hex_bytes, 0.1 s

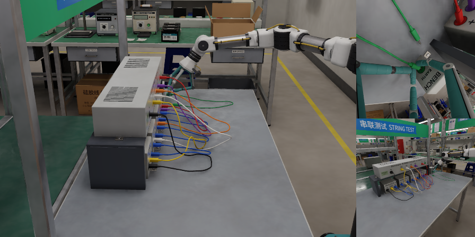R -46 640 1789, -57 82 -7, -81 -57 -11, 12, tips 0 -16 168, 14 -2 197, -5 -5 194. Base. Camera 1460, 0 40 92, 100 0 0

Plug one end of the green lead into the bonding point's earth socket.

7F683281D800800800EA3800800800800800800800800800800800800
